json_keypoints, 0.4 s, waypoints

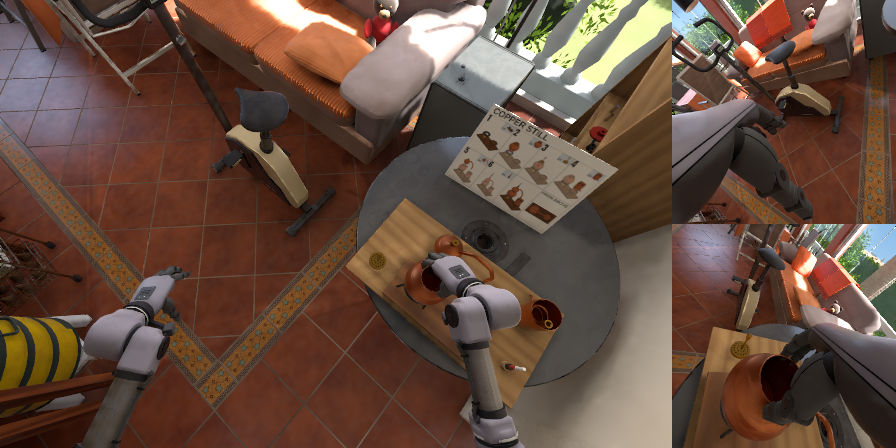R 346 -278 986, 0 0 -100, 96 26 0, 66, tips 15 8 125, 24 88 126, 5 89 125, -14 82 122, -35 82 109. L 339 411 985, 0 0 -100, -100 0 0, 96, tips 15 12 123, 26 -105 124, 5 -106 125, -16 -106 122, -40 -102 103. Base. Camera 216 -3 1777, 36 -2 -93, -5 -100 0
{"right": {"points": [346.1, -278.5, 1106.3, 305.0, -289.6, 986.2, 387.7, -266.9, 986.4], "thumb": [15.2, 8.1, 124.6], "index": [24.3, 88.4, 125.5], "middle": [5.0, 89.4, 125.3], "ring": [-13.9, 81.6, 121.5], "little": [-35.4, 81.9, 109.2]}, "left": {"points": [339.5, 411.2, 1105.4, 281.5, 411.2, 985.4, 397.5, 411.2, 985.4], "thumb": [15.0, 12.0, 123.1], "index": [25.9, -105.4, 124.4], "middle": [5.0, -106.2, 125.3], "ring": [-16.1, -106.3, 121.7], "little": [-39.7, -102.0, 103.2]}, "base": [0.0, 0.0, 0.000]}

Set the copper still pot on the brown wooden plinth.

{"right": {"points": [344.6, -278.3, 1102.5, 311.0, -287.3, 982.4, 379.0, -268.7, 982.7], "thumb": [18.2, 41.7, 118.6], "index": [22.3, 68.8, 124.5], "middle": [5.0, 75.5, 123.3], "ring": [-13.9, 79.4, 121.3], "little": [-35.1, 82.0, 109.2]}, "left": {"points": [339.6, 411.2, 1105.3, 281.6, 411.2, 985.3, 397.6, 411.2, 985.3]}, "base": [0.1, 0.0, 0.000]}
